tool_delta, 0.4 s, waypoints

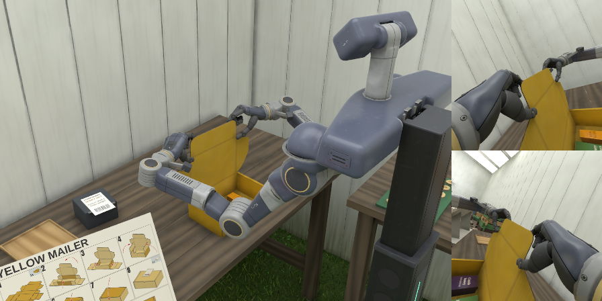R 31 835 1601, -66 61 -43, -63 -77 -13, 32, tips 15 15 124, 15 79 125, 6 44 74, -10 40 66, -22 39 59. L -107 835 1460, 42 61 67, -11 77 -63, 32, tips 15 -15 124, 15 -79 125, 6 -44 75, -10 -40 66, -21 -39 59. Base. Camera 1904, 0 50 87, 100 0 0

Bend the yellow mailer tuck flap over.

R516488505481487430499t501500500i500499500m500500500r500500500l500500500 L516511504520487570499t500500500i500500500m500500500r499500500l500500500 B499500500
